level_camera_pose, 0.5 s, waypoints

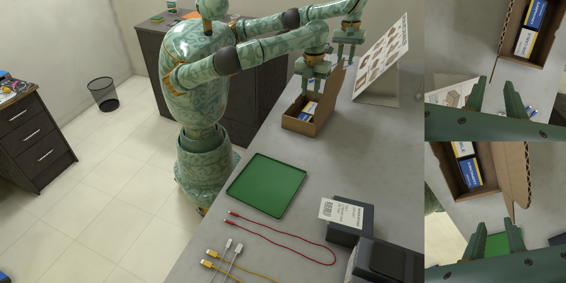R 287 592 886, 0 100 -7, 80 -4 -60, 30. L 479 590 1094, -3 99 -15, -82 7 56, 30. Base. Camera 814, -7 66 75, 99 11 0
R572648471500600493580496440030 L620648524497599485418507556030 B500500500

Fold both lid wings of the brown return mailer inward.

R577649464500599490580494440030 L621649524498599485420508560030
